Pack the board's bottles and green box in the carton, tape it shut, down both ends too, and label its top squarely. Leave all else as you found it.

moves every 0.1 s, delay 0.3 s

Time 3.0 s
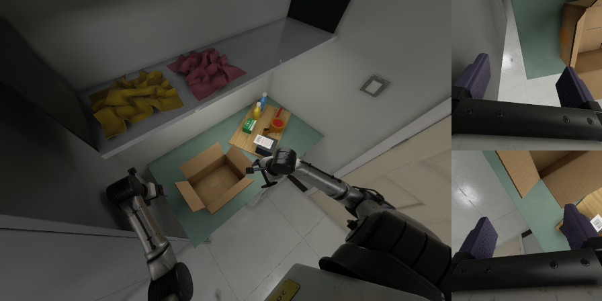C558 R538659319473596511465480592094e622634279 L422662295506599514594489533094e459646224

hold
B500498501
B500492505
B500483511
B500473516
B499465520
B499458525
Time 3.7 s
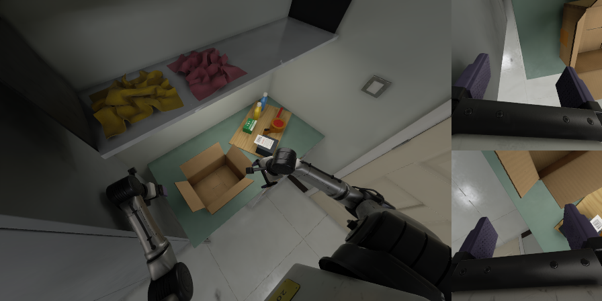C558 R538660319473596511465480592094e622634278 L422662295506599514594489533094e459646224

B498451530
B496445533
B495439536
B493435539
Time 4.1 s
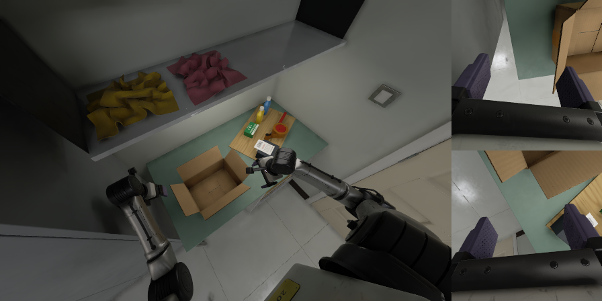C558 R538660319473596511465480592094e621634276 L422662295506599514594489533094e457646224

B490432541
B488431542
B486430542
B484430542
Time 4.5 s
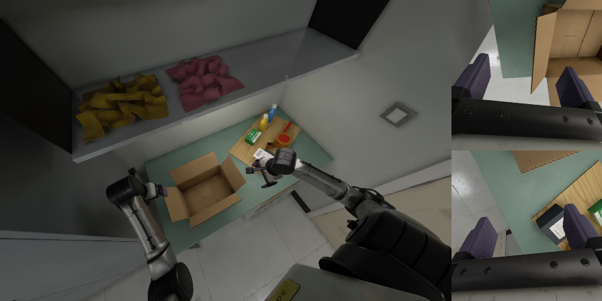C558 R538659319473596511465480592094e620634275 L422662295506599514594489533094e456646223

B482432541
B480436540
B479440538
B480445535
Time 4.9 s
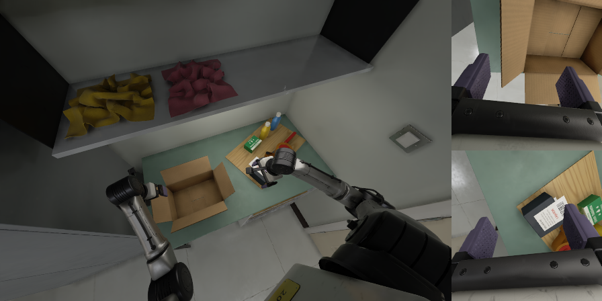C558 R538659319473596511465480592094e622634279 L422662295506599514594489533094e459646224

B481451532
B482458528
B483465524
B486472519
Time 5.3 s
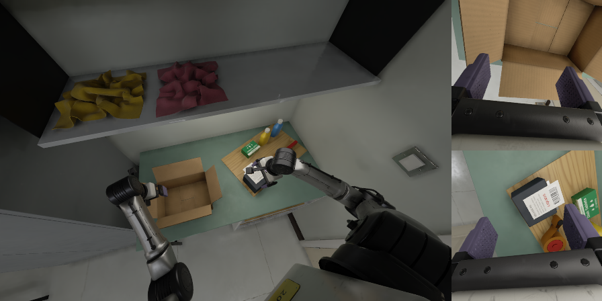C558 R538659319473596511465480592094e620634277 L422662295506599514594489533094e457646224

B490479514
B494487509
hold
hold
